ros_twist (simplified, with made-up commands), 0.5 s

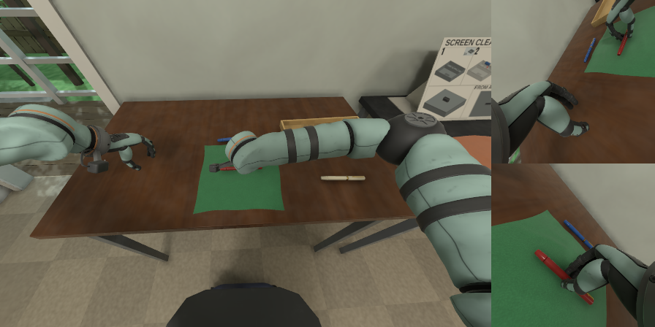R 532 0 17, 0 0 -100, 100 0 0, 9, tips 12 26 105, 18 48 106, 4 48 105. L 502 271 93, 0 -1 -100, -91 42 -1, 36, tips 13 -14 104, 18 -63 105, 4 -64 105. Base. Head -2 38. Camera 207 -1 455, 61 -2 -79, -3 -100 1

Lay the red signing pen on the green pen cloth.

right_twist: {linear: {x: 0.000, y: 0.000, z: -0.002}, angular: {x: 0.00, y: 0.00, z: 0.00}}
right_gripper: {position: 0.016}
right_thumb: {thumb_x: -0.004, thumb_y: -0.027, thumb_z: 0.006}
right_index: {index_x: 0.002, index_y: 0.023, index_z: 0.004}
right_middle: {middle_x: 0.000, middle_y: 0.014, middle_z: 0.002}
left_twist: {linear: {x: 0.000, y: 0.000, z: 0.000}, angular: {x: 0.00, y: 0.00, z: 0.00}}
left_gripper: {position: 0.036}
left_thumb: {thumb_x: 0.000, thumb_y: 0.000, thumb_z: 0.000}
left_index: {index_x: 0.000, index_y: 0.000, index_z: 0.000}
left_middle: {middle_x: 0.000, middle_y: 0.000, middle_z: 0.000}
cmd_vel: {linear: {x: 0.000, y: 0.000}, angular: {z: 0.000}}
head: {pan: 0.00, tilt: 0.00}
